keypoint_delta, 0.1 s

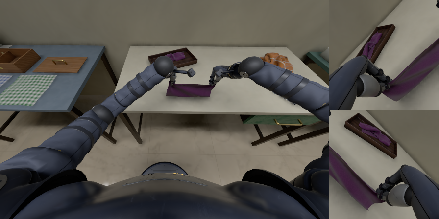R 268 436 457, -2 100 9, -21 -9 97, 0, tips 17 43 125, 24 51 126, 8 51 127, -10 43 56, -22 42 51. L 42 436 458, 3 100 8, -23 9 -97, 0, tips 15 -44 125, 26 -48 125, 6 -50 126, -10 -43 56, -22 -42 51. Base. Head 0 57. Camera 1402, 0 84 54, 100 0 0

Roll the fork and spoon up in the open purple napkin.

R500500483500501500500501500t500516494i497490496m498491495r500500500l500500500 L500500483501501499501501499t504471486i493514494m499514492r500500500l501500500 B514500500
